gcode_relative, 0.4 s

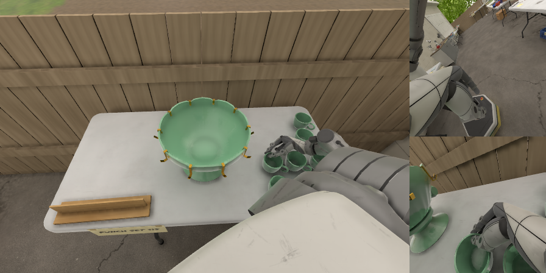R 305 -551 52, 28 76 -59, 85 -48 -22, 0, tips 17 41 134, 25 56 136, 7 58 134, -11 44 67. L 484 298 353, 0 0 -100, 93 -37 0, 21, tips 14 -25 134, 16 -76 135, 7 -47 80, -11 -43 71. Base. Head -38 50. Camera 114 -48 726, 50 -39 -77, -61 -79 0

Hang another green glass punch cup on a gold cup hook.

T1 G91 G1 X0.1 Y0.0 Z9.9
T1 M100 (thumb) -0.7 -5.7 2.3
T1 M100 (index) 1.1 1.7 0.3
T1 M100 (middle) -0.7 2.9 1.4
T1 M100 (ring) 0.0 1.0 -2.7
T2 G91 G1 X0.0 Y0.0 Z0.0 A0.0 B0.0 C0.0 S20.2
